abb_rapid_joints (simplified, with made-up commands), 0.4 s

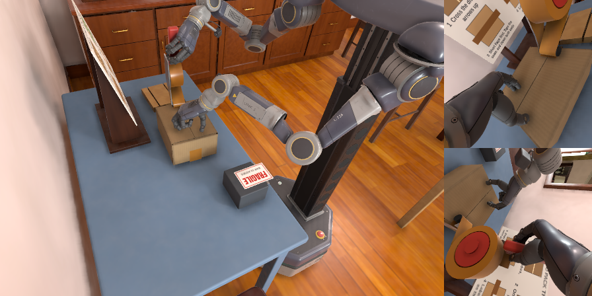R joints 86 50 -60 109 78 -73 -90, 486 -359 314, 72 -25 -65, 26 96 -8, 14, tips 14 23 127, 23 55 125, 7 49 120, -9 35 109, -21 38 100. L joints -18 47 -53 67 16 -66 35, 484 -190 129, 1 -1 -100, -83 56 -1, 63, tips 14 -7 124, 23 -84 126, 6 -86 125, -10 -41 65, -22 -40 58. Torso joints 627. Base. Camera 772 525 825, -36 -60 -72, -89 45 7
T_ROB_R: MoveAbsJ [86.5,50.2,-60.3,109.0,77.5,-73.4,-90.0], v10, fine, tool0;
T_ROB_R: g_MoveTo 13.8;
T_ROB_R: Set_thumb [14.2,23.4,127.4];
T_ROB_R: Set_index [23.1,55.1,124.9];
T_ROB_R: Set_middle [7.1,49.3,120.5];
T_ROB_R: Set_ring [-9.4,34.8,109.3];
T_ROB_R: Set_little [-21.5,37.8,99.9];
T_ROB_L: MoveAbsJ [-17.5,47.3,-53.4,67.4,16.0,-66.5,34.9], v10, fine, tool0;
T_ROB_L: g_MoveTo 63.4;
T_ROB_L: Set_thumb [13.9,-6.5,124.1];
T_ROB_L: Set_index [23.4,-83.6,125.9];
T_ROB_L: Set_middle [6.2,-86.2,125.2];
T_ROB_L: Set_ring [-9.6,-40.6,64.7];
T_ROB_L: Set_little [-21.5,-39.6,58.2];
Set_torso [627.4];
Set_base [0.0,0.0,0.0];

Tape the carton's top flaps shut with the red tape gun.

T_ROB_R: MoveAbsJ [84.1,49.5,-62.5,112.3,72.8,-72.7,-85.3], v80, fine, tool0;
T_ROB_R: g_MoveTo 0.5;
T_ROB_R: Set_thumb [12.1,45.4,123.1];
T_ROB_R: Set_index [20.4,40.8,118.9];
T_ROB_R: Set_middle [4.5,39.5,113.2];
T_ROB_R: Set_ring [-7.5,27.3,101.8];
T_ROB_R: Set_little [-18.1,34.4,96.9];
T_ROB_L: MoveAbsJ [-17.8,47.1,-53.6,66.4,15.9,-66.1,35.1], v20, fine, tool0;
T_ROB_L: g_MoveTo 67.4;
T_ROB_L: Set_thumb [14.7,-5.2,124.3];
T_ROB_L: Set_index [23.3,-87.0,125.9];
T_ROB_L: Set_middle [6.1,-86.7,125.5];
T_ROB_L: Set_ring [-9.6,-40.6,64.8];
T_ROB_L: Set_little [-20.6,-39.4,57.5];
